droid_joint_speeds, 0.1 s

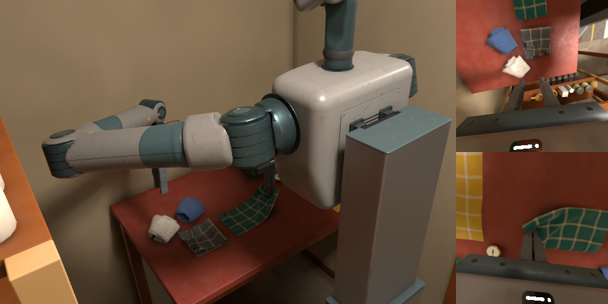R joints 75 30 -117 108 -116 64 -92, 484 -147 43, 0 -3 -100, 1 100 -3, 2. L joints 79 48 -91 112 -98 92 -28, 529 274 233, -10 10 -99, -99 4 10, 39. Torso joints 874. Base. Camera -520 660 980, 73 -46 -50, -56 -82 -7

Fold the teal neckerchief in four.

[0.11, -0.23, 0.06, -0.03, 0.27, 0.26, 0.06, 1.00, 0.00, 0.00, 0.00, 0.00, 0.00, 0.00, 0.00, 0.70, 0.000, 0.000, 0.000, 0.00]
